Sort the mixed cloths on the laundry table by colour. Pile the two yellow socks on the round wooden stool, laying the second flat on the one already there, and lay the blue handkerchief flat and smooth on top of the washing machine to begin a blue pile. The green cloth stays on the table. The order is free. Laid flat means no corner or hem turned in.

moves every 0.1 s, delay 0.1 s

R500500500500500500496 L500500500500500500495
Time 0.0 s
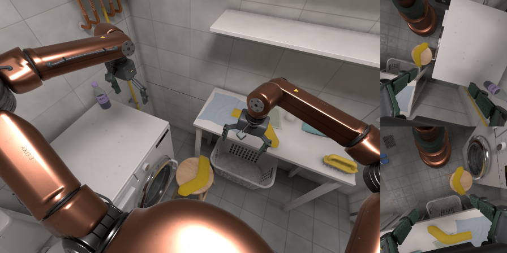C552 R554655343500600500410500543138e620593285 L435634392500600500410500543138e394559314

R503499502 L500500498500501499500
R508498506501501499485 L499500497501503497483
R518496513502503497500 L497500493502507494500
R528494521504506496475 L496501490503511491474
R539492531506508494500 L496501487504516488500
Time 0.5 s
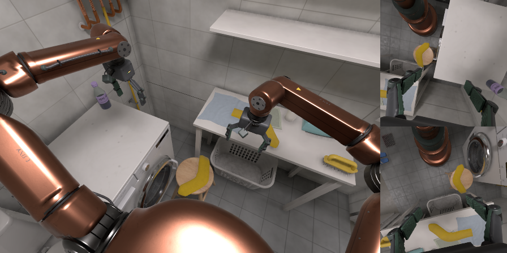C552 R558654346502600501411501545119e620592285 L434634391504600501412503548120e390561312

R549490539507509493472 L498502486505520485465
R556489545508510492500 L504502488506523482500
R559489547509511491472 L510503492508524481460
R561489548510511491500 L518503497510524481500
R562488548510511491475 L525503502511524482462
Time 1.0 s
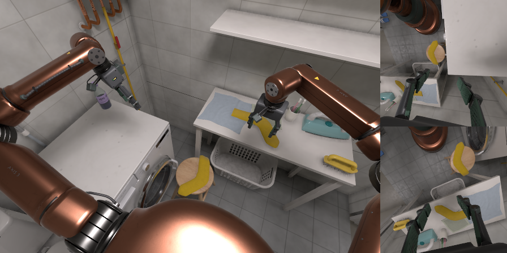C552 R580650363513599510419505558075e620589284 L436635387530595506434516573079e371588309

R563487549511511491500 L533501508513523482500e495525502
R562488549511511492488 L541500514514523482475e501514507
R561489549511510492500 L548501519515521482500e505507511
R559488547511510492500 L554501525516520482500e509514519
R554489543511509493500 L554501527516517484500
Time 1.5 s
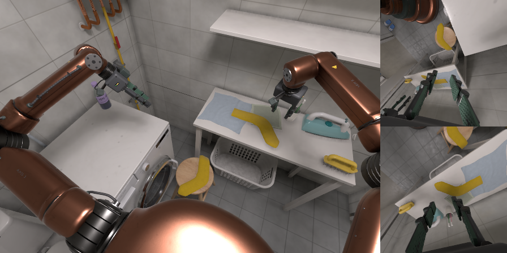C552 R607645385526594521430504571050e616588287 L452636392556582509468512594041e368601311

R546490537510508494500 L551500526515514486500
R535493529508506495500 L541500520512511489500
R524495520506504496500 L529500514508507492500
R514497511 L517500508505504495500
R506498505
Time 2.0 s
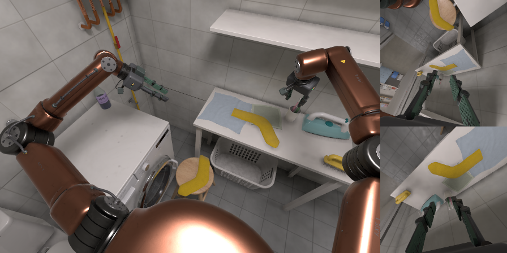C552 R624641398535589528437500578050e608590293 L470636401571569510487499599041e374613322

L503499501
hold
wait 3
R500501499 L500499499
R500504500e500502500 Le500501500
R500507500e501505500
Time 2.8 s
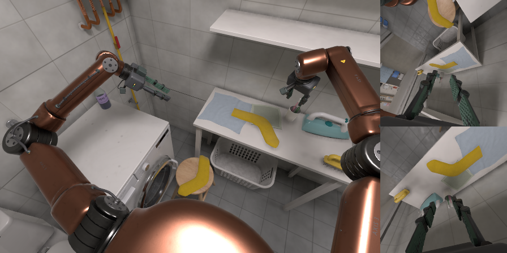C552 R624641399536589529437500578050e607590293 L471636401572568511488497599041e375615323

R500509500e502509500 Le501505501
R501511500e503511500 L500498500e501505502
R501513499e504513501 Le501507502
R500516500e504515500 Le501508503
R499517500e504516501 Le502509503
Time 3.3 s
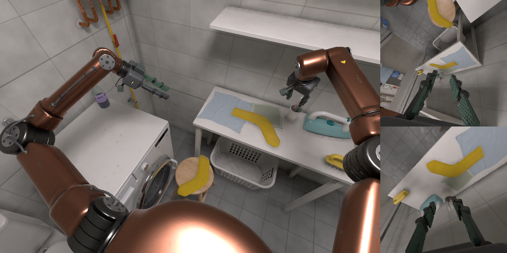C552 R624641398536589529438500578050e608589292 L471631400572568511488497599041e374613322

R500519500e505518501 Le502510503
R500521500e506520501 Le503512504
R501521500e507521501 Le502512503
R500524499e507522501 Le503512504
R500525499e508523501 L500498499e503513504
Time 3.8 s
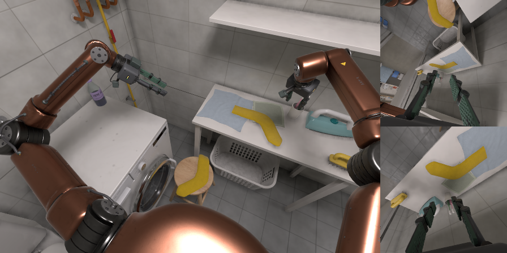C552 R622641395536589529437500578050e608589289 L469623397572568511488497599041e373609320

R500527499e508525502 L500499499e504515505
R501528500e509526502 Le504516505
R501528500e509526502 Le505515505
R500527500e509526502 Le505515506
R500527499e509527503 Le505516506
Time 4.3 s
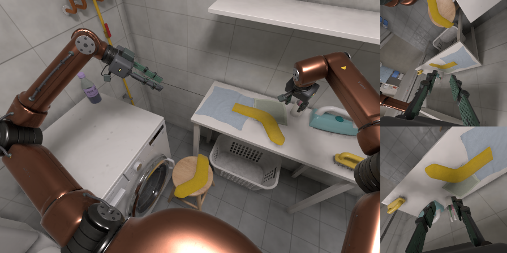C552 R620642389536589529438500578050e610588284 L467611391572568511488497599041e372604317

R500528499e509526502 Le505514505
R500529499e509525503 Le505514506
R500526499e508523503 Le505514506
R501522500e507521503 Le505513506
R500519500e507519503 Le504512505
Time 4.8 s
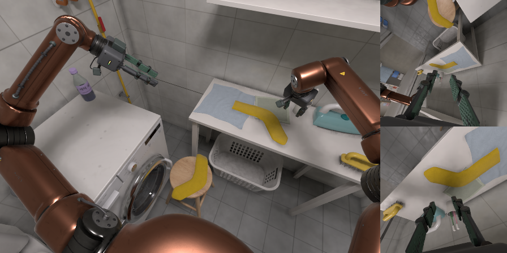C552 R617644384536589529438500578050e611589279 L464601386572568511488497599041e372599314

R500518500e506518503 Le505512505
R500520499e508520503 Le505513505
R500522499e509522503 Le506515507
R500523499e509523503 Le507516508
R500521500e509522503 L500500499e507516509
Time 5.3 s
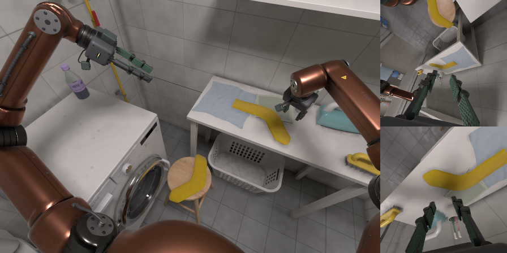C552 R614643378536589529438500578050e612588274 L461591380572568511488497599041e371595311

R500519499e508521503 L500500499e508517509
R500518499e509521503 Le508517510
R500516499e508519503 Le507516510
R500513500e506516503 Le506513508
R500510499e505512502 L500500499e505510507
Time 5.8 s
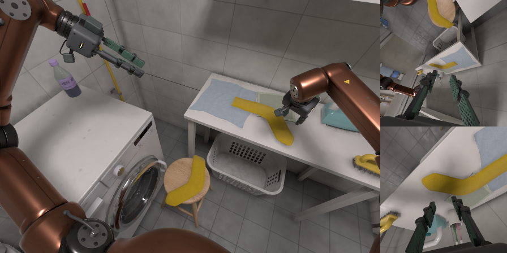C552 R610641370536589529437500578050e613586268 L457580372572568511488497599041e370591307

R499509499e504510502 Le504509505
R500508499e504509501
hold
R500501499
hold
